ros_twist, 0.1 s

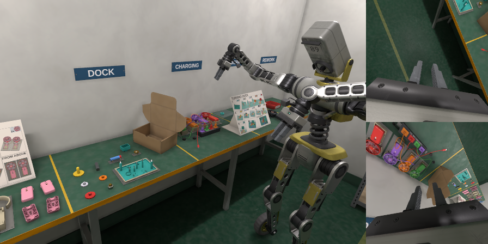R 373 -523 1212, 42 -10 -90, 26 97 1, 29. L 455 139 1112, 45 -14 -88, -30 -95 0, 25. Base. Camera 1125 739 1507, -35 -85 -40, -93 36 5

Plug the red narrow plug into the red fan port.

right_twist: {linear: {x: 0.000, y: 0.000, z: 0.000}, angular: {x: 0.00, y: 0.00, z: 0.00}}
right_gripper: {position: 0.029}
left_twist: {linear: {x: 0.000, y: 0.000, z: 0.000}, angular: {x: 0.00, y: 0.00, z: 0.00}}
left_gripper: {position: 0.025}
cmd_vel: {linear: {x: -0.122, y: 0.001}, angular: {z: -0.16}}
